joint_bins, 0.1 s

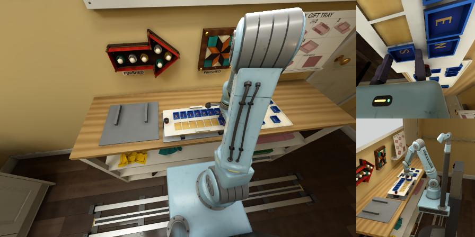R joints -2 20 -27 131 6 37 44, 398 -130 67, -1 -1 -100, 100 0 -1, 51. Torso joints 495. Base. Camera 13 175 614, 59 -8 -80, -13 -99 0

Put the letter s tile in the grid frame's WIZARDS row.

128 128 128 128 128 128 128 228 128 128 128 128
